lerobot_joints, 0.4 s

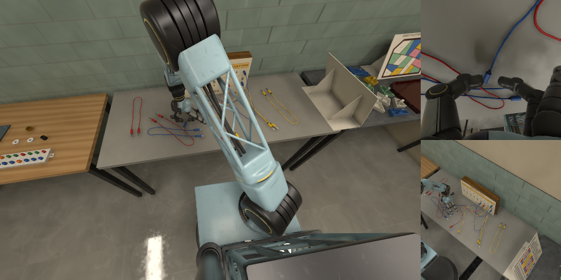R joints -37 39 -16 105 14 44 112, 629 260 35, -8 -5 -100, -14 -99 6, 26, tips 0 -26 158, 30 125 157, 0 24 160, -30 125 157. Torso joints 494. Base. Camera 8 193 781, 52 -8 -85, -14 -99 0
{"j1.pos": -37.2, "j2.pos": 38.9, "j3.pos": -16.2, "j4.pos": 105.2, "j5.pos": 13.9, "j6.pos": 43.5, "j7.pos": 111.5, "grip.pos": 17, "thumb_x.pos": 0.0, "thumb_y.pos": -25.7, "thumb_z.pos": 158.1, "index_x.pos": 30.3, "index_y.pos": 124.9, "index_z.pos": 156.7, "middle_x.pos": 0.0, "middle_y.pos": 23.9, "middle_z.pos": 159.9, "ring_x.pos": -30.3, "ring_y.pos": 124.6, "ring_z.pos": 157.1, "t1.pos": 494.0, "forward.pos": 0.0, "left.pos": 0.0, "turn_left.pos": 0.0}

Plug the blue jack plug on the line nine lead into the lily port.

{"j1.pos": -36.7, "j2.pos": 40.7, "j3.pos": -15.3, "j4.pos": 106.3, "j5.pos": 14.8, "j6.pos": 39.9, "j7.pos": 110.5, "grip.pos": 17, "thumb_x.pos": 0.0, "thumb_y.pos": -26.0, "thumb_z.pos": 157.6, "index_x.pos": 30.3, "index_y.pos": 124.8, "index_z.pos": 156.8, "middle_x.pos": 0.0, "middle_y.pos": 24.0, "middle_z.pos": 159.6, "ring_x.pos": -30.3, "ring_y.pos": 124.3, "ring_z.pos": 157.2, "t1.pos": 494.0, "forward.pos": 0.0, "left.pos": 0.0, "turn_left.pos": 0.0}
